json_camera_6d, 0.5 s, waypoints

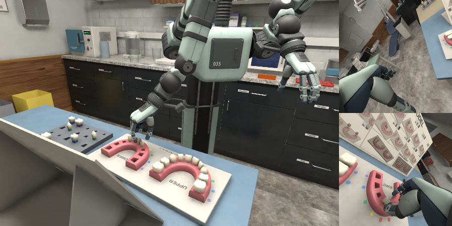R -92 80 644, -8 92 38, -90 10 -42, 16, tips 13 19 105, 13 59 105, 5 37 61, -8 34 55. L 352 -54 565, -2 92 39, -20 -39 90, 81, tips 13 10 103, 18 -89 104, 3 -89 105, -11 -90 102. Base. Camera 395, 2 -92 -39
{"right": {"position": [-0.092, 0.080, 0.644], "rotation": [0.421, 0.372, -0.827, -0.904, 0.096, -0.417], "gripper": 0.016, "thumb": [0.013, 0.019, 0.105], "index": [0.013, 0.059, 0.105], "middle": [0.005, 0.037, 0.061], "ring": [-0.008, 0.034, 0.055]}, "left": {"position": [0.352, -0.054, 0.565], "rotation": [-0.980, 0.061, -0.187, -0.196, -0.389, 0.900], "gripper": 0.081, "thumb": [0.013, 0.010, 0.103], "index": [0.018, -0.089, 0.104], "middle": [0.003, -0.089, 0.105], "ring": [-0.011, -0.090, 0.102]}, "base": [0.000, 0.000, 0.000]}

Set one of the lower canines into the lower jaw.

{"right": {"position": [-0.180, 0.035, 0.665], "rotation": [0.577, 0.337, -0.744, -0.815, 0.175, -0.552], "gripper": 0.016, "thumb": [0.013, 0.019, 0.105], "index": [0.013, 0.059, 0.105], "middle": [0.005, 0.037, 0.062], "ring": [-0.008, 0.034, 0.055]}, "left": {"position": [0.352, -0.054, 0.565], "rotation": [-0.980, 0.061, -0.187, -0.196, -0.389, 0.900], "gripper": 0.081, "thumb": [0.013, 0.010, 0.103], "index": [0.018, -0.089, 0.104], "middle": [0.003, -0.089, 0.105], "ring": [-0.011, -0.090, 0.102]}, "base": [0.000, 0.000, 0.000]}
